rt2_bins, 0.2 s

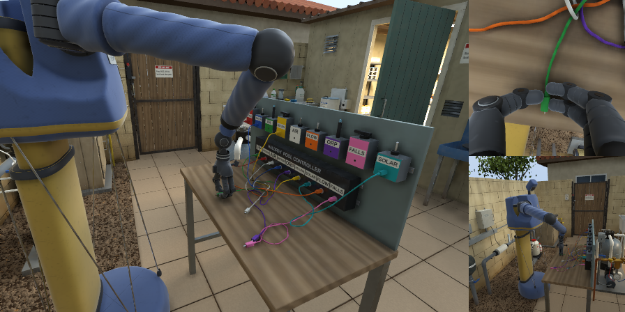R 556 -140 16, -1 0 -100, 23 -97 0, 4, tips 0 -17 157, 15 8 160, -15 12 160. Base. Camera 278 -1074 550, 31 89 -33, 94 -33 2

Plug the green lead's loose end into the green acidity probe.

0 96 130 139 128 128 115 255 128 127 128 128 129 128 128 129 128 128 128 128
